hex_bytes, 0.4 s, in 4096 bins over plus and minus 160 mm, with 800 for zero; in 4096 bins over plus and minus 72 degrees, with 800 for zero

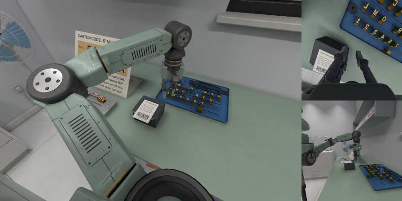R 82 379 413, 0 100 0, 100 0 5, 24. Base. Head 21 46. Camera 1320, 0 73 69, 100 0 0

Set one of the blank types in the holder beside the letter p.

73ED3798A8018009EFCDA800800800800800
